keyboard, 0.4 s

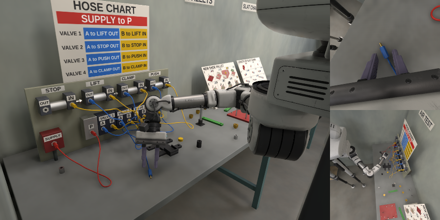R -45 468 646, -3 88 -48, -100 1 7, 33. Base. Camera 504, 1 36 93, 100 -2 0

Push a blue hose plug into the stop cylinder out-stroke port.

> f17 s8
